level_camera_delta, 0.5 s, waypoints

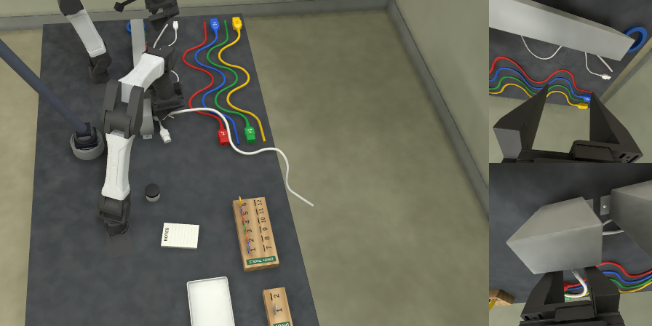R -179 1315 1042, 19 98 1, -17 3 99, 33. L -214 1180 1337, 23 97 12, -23 -7 97, 75. Camera 1379, 6 83 55, 100 -8 0

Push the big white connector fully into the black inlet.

R499500499502504497490 L500500500500500500500
